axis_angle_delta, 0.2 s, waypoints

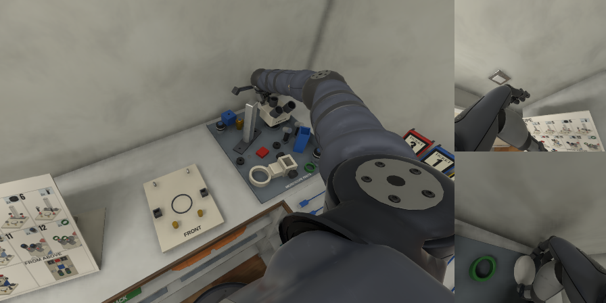R 591 -676 54, -21 -26 -94, 79 -62 0, 34, tips 15 13 124, 15 80 125, 7 45 63, -10 41 57, -22 40 51. L 550 200 443, 0 0 -100, -100 0 0, 96, tips 15 12 123, 21 -106 124, 4 -106 125, -13 -107 122, -28 -104 102. Base. Head -40 50. Camera 109 -50 644, 49 -41 -77, -64 -76 0

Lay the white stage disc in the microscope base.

right position: -0.1 0.0 0.0; rotation: -0.29 0.96 0.02 0.1; gripper: 1.9; thumb: 0.1 1.8 -0.2; index: 0.2 -1.9 -0.3; middle: 0.0 0.0 -0.1; ring: 0.0 0.2 -0.1; little: 0.0 0.1 -0.1
left position: 0.0 0.0 0.0
base: 0.0 0.0 0.0
head: 0.1 -0.2
